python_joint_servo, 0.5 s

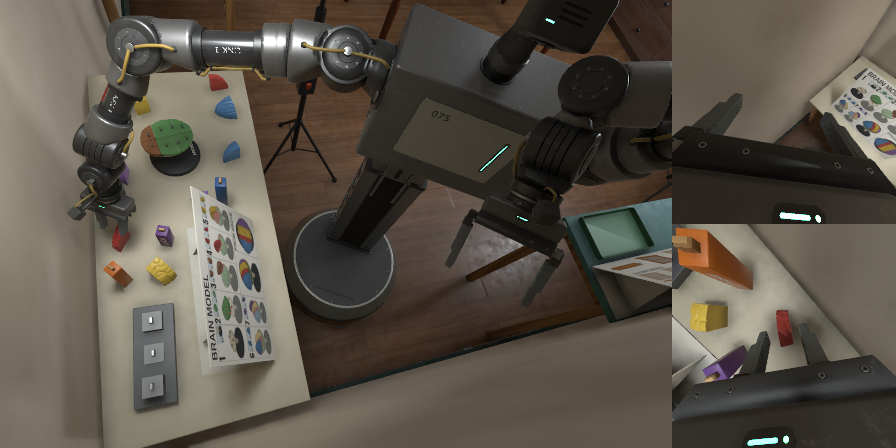R joints 58 79 -110 71 -20 9 -89, 382 -701 894, 31 0 -95, -1 -100 0, 42. L joints 156 5 -99 135 -71 10 13, 414 59 1430, 71 0 -71, -31 -90 -32, 110. Torso joints 919. Base. Camera 661 -237 1955, -43 8 -90, -27 94 21
right.servo_j([1.007, 1.374, -1.918, 1.246, -0.355, 0.151, -1.546])
right.gripper.move(0.042)
left.servo_j([2.724, 0.091, -1.724, 2.355, -1.231, 0.175, 0.235])
left.gripper.move(0.110)
torso.move(0.919)
base.move(0.000, 0.000, 0.000)

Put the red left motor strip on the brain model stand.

right.servo_j([0.998, 1.367, -1.919, 1.241, -0.345, 0.146, -1.540])
left.servo_j([2.725, 0.091, -1.724, 2.356, -1.231, 0.176, 0.236])
